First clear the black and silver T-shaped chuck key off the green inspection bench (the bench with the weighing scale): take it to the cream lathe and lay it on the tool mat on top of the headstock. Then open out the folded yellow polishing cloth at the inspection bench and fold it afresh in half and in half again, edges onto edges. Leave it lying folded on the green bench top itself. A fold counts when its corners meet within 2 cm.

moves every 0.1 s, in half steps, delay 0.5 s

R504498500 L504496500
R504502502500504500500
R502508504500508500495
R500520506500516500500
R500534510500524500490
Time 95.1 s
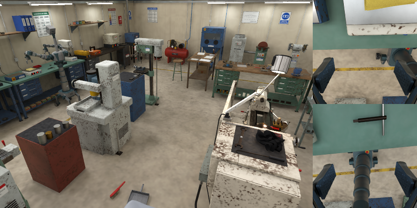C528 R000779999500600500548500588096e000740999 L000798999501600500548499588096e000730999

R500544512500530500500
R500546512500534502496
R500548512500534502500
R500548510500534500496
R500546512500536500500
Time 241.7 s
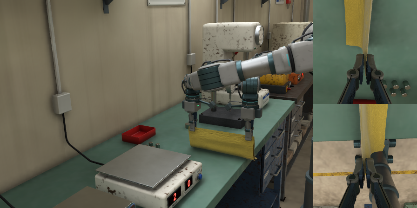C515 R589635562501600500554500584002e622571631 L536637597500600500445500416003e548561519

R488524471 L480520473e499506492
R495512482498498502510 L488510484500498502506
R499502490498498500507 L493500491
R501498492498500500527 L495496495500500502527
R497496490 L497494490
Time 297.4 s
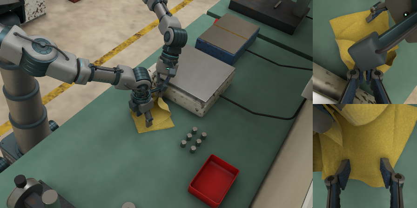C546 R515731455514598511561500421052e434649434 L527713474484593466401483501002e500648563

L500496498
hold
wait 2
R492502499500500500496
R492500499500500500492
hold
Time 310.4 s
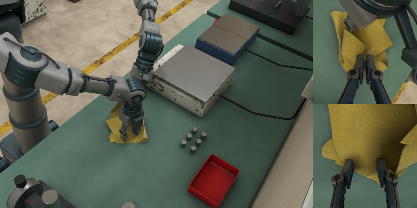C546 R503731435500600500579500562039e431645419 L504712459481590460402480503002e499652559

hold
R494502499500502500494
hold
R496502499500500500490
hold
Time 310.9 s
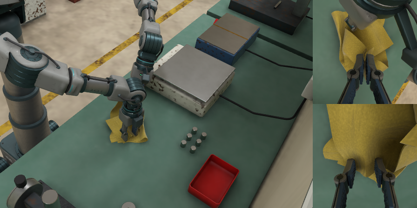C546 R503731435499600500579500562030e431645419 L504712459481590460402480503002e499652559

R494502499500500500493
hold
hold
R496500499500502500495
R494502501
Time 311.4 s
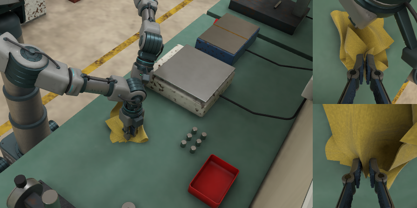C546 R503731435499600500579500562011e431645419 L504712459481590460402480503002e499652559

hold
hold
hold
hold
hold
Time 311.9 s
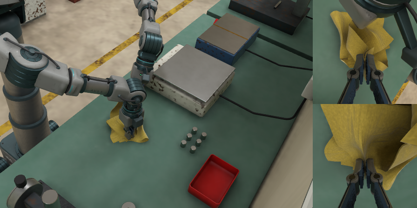C546 R503731435499600500579500561002e431645419 L504712459481590460402480503002e499652559

R494494499500500500500 L498492498502504498500
R493486497500498500500 L498488498503510493500
R493472495500496500500 L499482496506516489500
R493458493500496500500 L497476496508522485500
R490450491500496498500 L499470494509528482500
R490450491500494498500 L499470494511530484500
R490454489498494498500 L499472494510530486500
R488458488497494496500 L499474492508532487500
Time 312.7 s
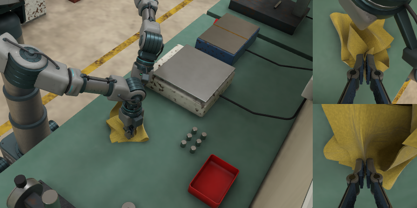C546 R503729434499600500578500562002e431643416 L504711459481591463402483507002e500650557

R488462488497496494500 L501474492508532488500
R486464486495496495500 L501474492511532490500
R486462486495494495500 L500474490511532490500
R486462488495494495500e492472477 L500474490508534488500e509476466
R488464488495496493500e492472479 L501476492508534488500
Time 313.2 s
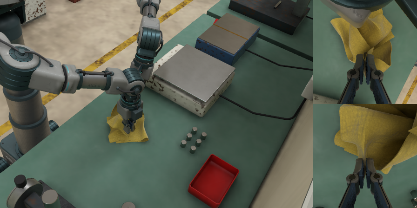C546 R502718432501600499575500566002e428636406 L504704458486596474405495532002e503646550

R487464486495496493500 L501476494508532488500
R487462486495494495500 L501476492509532490500
R487462486495494495500 L502474489509532490500
R488464488495496493500 L500474490509532490500
R487464486495496493500 L501474492508532488500
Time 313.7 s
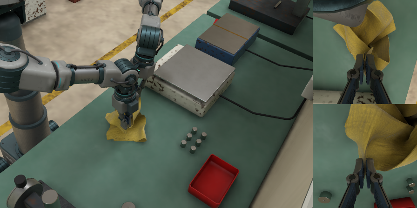C546 R499708429507600495572498569002e425629398 L505698455490599486419500559002e505640542

R489460486495494495500 L501472492508534488500
R491458485495494493500 L504468489506534489500
R497456484492494491500 L508464485503534491500
R501456482492494491500 L507460483501534492500
R503452481490494491500e495466493 L509456482498534490500
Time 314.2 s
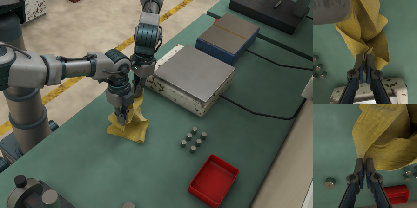C546 R496699425514598490569497572002e421623392 L507692453496600496441501581002e506635535

R503452481490494491500 L509456482498534490500
R505450481490494491500 L509456482498534490500
R505452479492494491500 L511458482499534492500
R505452479492494489500 L511456482497534492500
R505452481490494489500 L509456482496534490500
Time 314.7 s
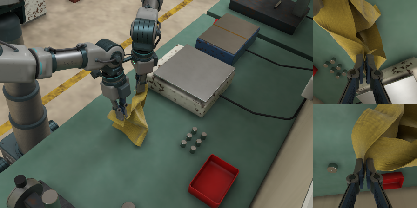C546 R496689421521597486565497576002e418617388 L509685449503600499466502594002e507631530

R505452483490492489500 L509456482498534490500
R507452481490494489500 L511458482498534490500e500472488
R509456478490496489500 L515460481498532490500
R514462477487496486500 L517466483498532488500
R521470478487498484500 L522472484500532486500
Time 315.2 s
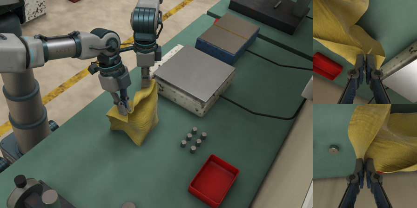C546 R498677416531593479561498579002e415609385 L512674444510599495498505600002e508625528

R525472478489500482500 L526474484499532484500
R527474477489500482500 L528478483499532484500
R523478478489500482500 L524480486498528486500
R515482483491500485500 L516482489498520490500
R508486488494500491500 L511486494499514492500
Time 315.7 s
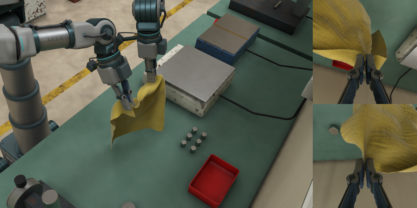C546 R501665410542586471556500583002e412603383 L517663439518598489532505595002e508617525

R503492495
R500496500498500498500 L498496500
hold
hold
hold
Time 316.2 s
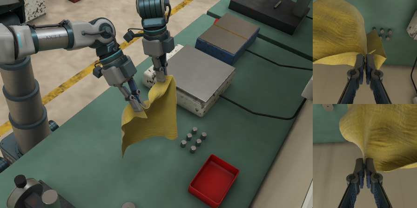C546 R508660404554576463557500582002e412602383 L524658435525595483554500584002e508615525

hold
hold
hold
hold
hold
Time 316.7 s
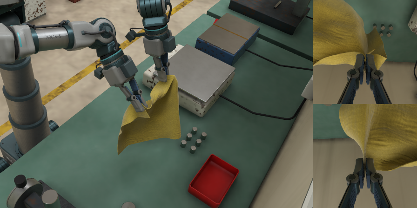C546 R509659404555575462557500582002e412602383 L525658435526595482556500583002e508615525

hold
hold
hold
hold
hold
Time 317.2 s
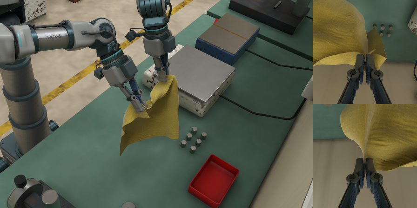C546 R508659404555575462557500582002e412602383 L525658435526595482556500583002e508615525

hold
R496508501 L498508500503502504500
R494520501500498498500 L496522503508502509500
R490536504497498494500 L494540503511500516500
R483546507497500492500 L491552506514500520500
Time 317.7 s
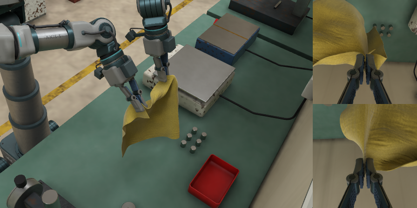C546 R508659404555575462557500582002e412602383 L525658435526595482556500583002e508615525

R470548517495500493500e502526500 L478554516514502520500
R458542525494498491500 L464548526511502516500e499522496
R447536535492500491500 L451540535510500512500
R442530538492500489500 L445532538508500511500
R440536541492500489500 L444536540508500511500
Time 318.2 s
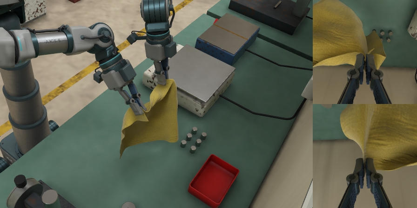C546 R508664404556573462556500583002e412605383 L524663435519597487556500583002e507617523

R443536538494500489500 L445538538508500511500
R447542535494500491500 L449544533506500509500
R449546533492500491500 L451548533506500509500
R451548533492500489500 L451550533505500507500
R451548533494500489500 L451550533505500507500
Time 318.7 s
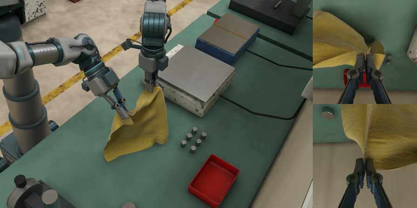C546 R497676411562566458556500583002e411611381 L515677442505600497557500582002e507623524

R451550533494500489500 L452552530505500507500
R451550533492500491500 L454550530503500506500
R452550530492500491500 L452552530503500504500
R454550530495500493500 L453552532e494522515
R456550530497500492500 L455554532500500500500
